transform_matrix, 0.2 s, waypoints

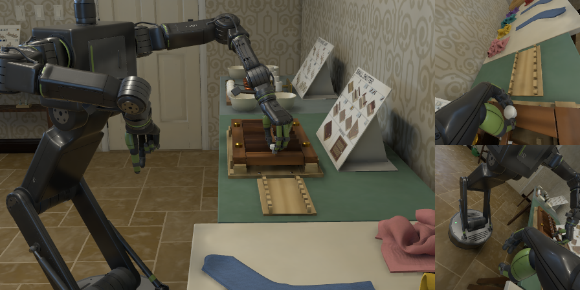R 424 -280 152, 0 0 -100, -54 84 0, 26, tips 15 26 124, 23 68 126, 7 67 125, -10 41 66, -21 39 60. L 557 225 81, -1 1 -100, -91 42 1, 23, tips 14 -27 124, 24 -65 126, 6 -65 126, -11 -43 56, -22 -42 51. Base. Camera 1229 -1243 588, -49 82 -30, 86 51 -2
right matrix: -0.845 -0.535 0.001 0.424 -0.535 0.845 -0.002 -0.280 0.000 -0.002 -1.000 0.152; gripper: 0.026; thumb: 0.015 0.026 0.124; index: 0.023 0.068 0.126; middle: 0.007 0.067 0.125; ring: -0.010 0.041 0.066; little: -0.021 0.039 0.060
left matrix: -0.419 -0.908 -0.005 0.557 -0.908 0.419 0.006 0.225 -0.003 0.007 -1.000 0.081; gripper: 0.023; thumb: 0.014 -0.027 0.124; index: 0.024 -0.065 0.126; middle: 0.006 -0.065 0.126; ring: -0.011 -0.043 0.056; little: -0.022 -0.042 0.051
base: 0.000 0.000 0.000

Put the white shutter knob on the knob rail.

right matrix: -0.844 -0.536 0.001 0.424 -0.536 0.844 -0.002 -0.280 0.000 -0.003 -1.000 0.151
left matrix: -0.187 -0.982 -0.016 0.557 -0.982 0.187 0.004 0.225 -0.001 0.017 -1.000 0.084; gripper: 0.028; thumb: 0.015 -0.024 0.124; index: 0.024 -0.069 0.126; middle: 0.006 -0.068 0.126
